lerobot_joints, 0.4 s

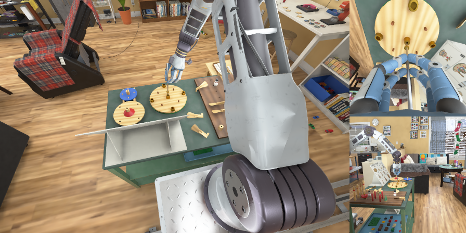R joints 3 53 85 29 53 142, 848 59 164, -10 39 -91, -97 -26 -1, 0, tips 18 -7 146, 18 6 146, -18 11 147, -18 -9 147. Torso joints 504. Base. Camera 230 174 703, 55 -13 -82, -22 -98 0
{"j1.pos": 3.5, "j2.pos": 53.0, "j3.pos": 85.0, "j4.pos": 28.6, "j5.pos": 53.4, "j6.pos": 141.8, "grip.pos": 0, "thumb_x.pos": 18.4, "thumb_y.pos": -6.8, "thumb_z.pos": 145.8, "index_x.pos": 18.4, "index_y.pos": 6.5, "index_z.pos": 145.7, "middle_x.pos": -18.4, "middle_y.pos": 10.6, "middle_z.pos": 147.2, "ring_x.pos": -18.4, "ring_y.pos": -9.5, "ring_z.pos": 147.0, "t1.pos": 503.6, "forward.pos": 0.0, "left.pos": 0.0, "turn_left.pos": 0.0}

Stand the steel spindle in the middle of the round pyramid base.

{"j1.pos": 3.6, "j2.pos": 53.9, "j3.pos": 85.1, "j4.pos": 28.9, "j5.pos": 52.6, "j6.pos": 141.1, "grip.pos": 0, "thumb_x.pos": 18.4, "thumb_y.pos": -5.8, "thumb_z.pos": 144.6, "index_x.pos": 18.4, "index_y.pos": 3.7, "index_z.pos": 144.6, "middle_x.pos": -18.4, "middle_y.pos": 3.8, "middle_z.pos": 144.8, "ring_x.pos": -18.4, "ring_y.pos": -3.0, "ring_z.pos": 144.1, "t1.pos": 503.6, "forward.pos": 0.0, "left.pos": -0.1, "turn_left.pos": 0.0}
